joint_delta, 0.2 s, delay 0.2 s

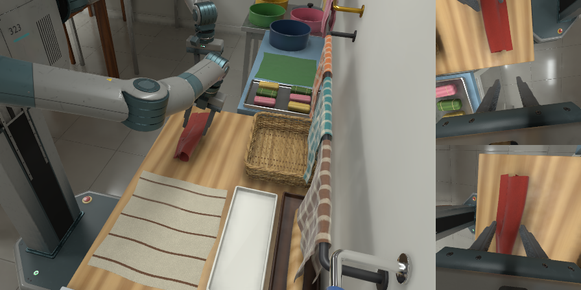R joints 78 -10 -98 69 96 -83 -11, 497 194 866, -26 0 -97, 97 0 -26, 63. L joints 101 72 -118 121 84 -73 -40, 471 414 927, 1 0 -100, -100 0 -1, 44. Torso joints 754. Base. Camera 779 -694 1616, -16 73 -67, 97 24 3

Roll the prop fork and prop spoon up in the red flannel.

R484496490488488513494500 B500500500
